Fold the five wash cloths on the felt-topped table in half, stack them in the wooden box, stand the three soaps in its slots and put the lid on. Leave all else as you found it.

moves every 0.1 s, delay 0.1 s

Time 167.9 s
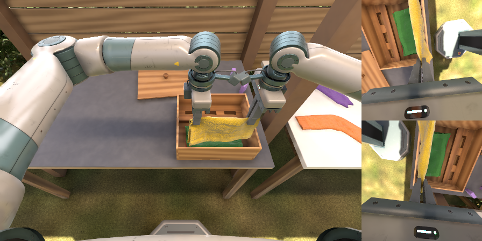C555 R560628339500600500500500600008e634577305 L513628339500600500501500400005e427567340 E500554

hold
hold
hold
hold
hold
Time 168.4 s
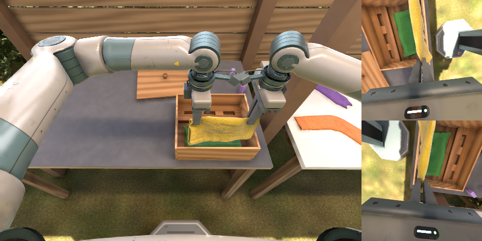C555 R561628339500600500500500600008e637577305 L514628339500600500501500400005e430567340 E500554

hold
hold
hold
hold
hold
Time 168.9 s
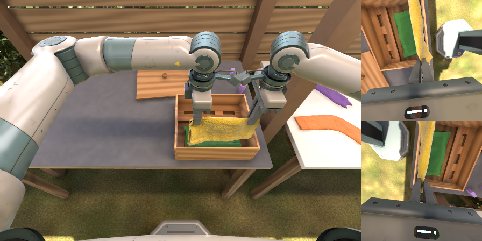C555 R561628339500600500500500600008e636577305 L514628339500600500501500400005e429567340 E500554

hold
hold
hold
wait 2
R498501503 L498501503
R498503507 L498502508
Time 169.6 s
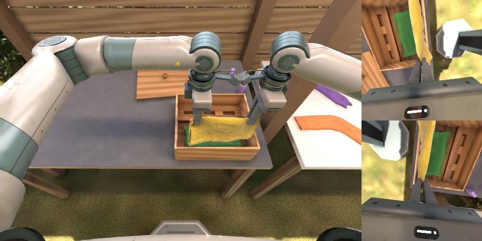C555 R561628339500600500500500600008e636577305 L514628339500600500501500400005e429567340 E500554

R497505511 L497504512
R497506512 L497506513500501500500
R497507512 L497507513
R497508510500501500500 L497508511
R498510507 L498509508
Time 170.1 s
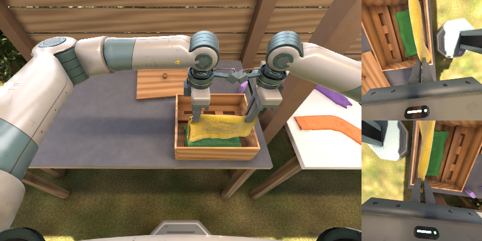C555 R560630343500600500500500600008e635578306 L514630343500600500500500400005e429568340 E500554

R498512504 L498511505
R499514502 L499514502
R499516500 L499517500
R499519498 L499519498
R499521496 L499521496
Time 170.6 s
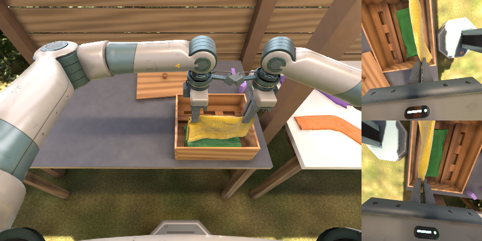C555 R560635345500600500501500600008e634580306 L513635345500600500500500400005e429571339 E500554

R499521495 L499522495
R499521493 L499522494
R499520489 L498520490
R499519485 L498519486
R499518483501500500500 L498519482
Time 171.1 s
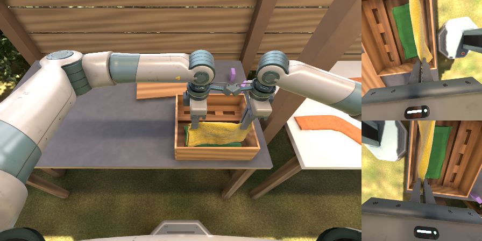C555 R560644343500600500501500600008e634585304 L513644344500600500500500400005e428576338 E500554

R499519482 L499519482
R499521487 L499521486
R499523492 L499523491
R499520501499500500500 L499520500
R499516508498500500500 L499516508499500500500
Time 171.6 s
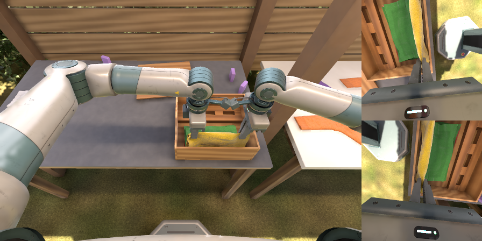C555 R560652338500600500501500600008e635589300 L513652338500600500500500400005e428582336 E500554

R499510516497500500500 L499511515498500500500
R499507522497500500500 L499509521497500500500
R499506524497500500500 L499507524497500500500
R499506524497500500500 L499506525497500500500
R499507523497500500500 L499507524497500500500
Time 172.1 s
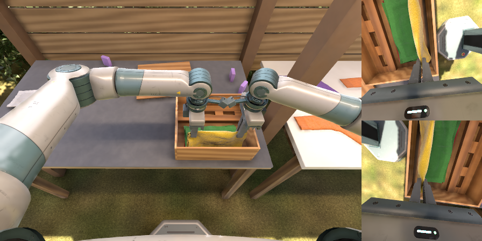C555 R560658344500600496501504600008e632591303 L513658344500600496500496400005e429584336 E500554

R500508522497500499500 L499508522497500499500
R500510520 L499510521497500499500
R499511519498500499500 L499511519
R499513518498500500500 L499513518498500500500
R499514517498500500500 L499514516498500500500
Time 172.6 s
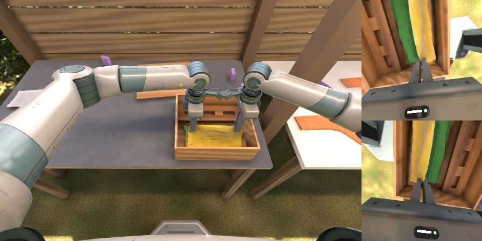C555 R560662353500600492501508600008e627592307 L513661353500600492500492400005e432585336 E500554

R500515515498500500500 L499515515498500500500
R500516513498500500500 L499516513498500500500
R499516512 L499516512
R499515511499500500500 L499516510499500500500
R499515510499500500500 L499515510499500500500
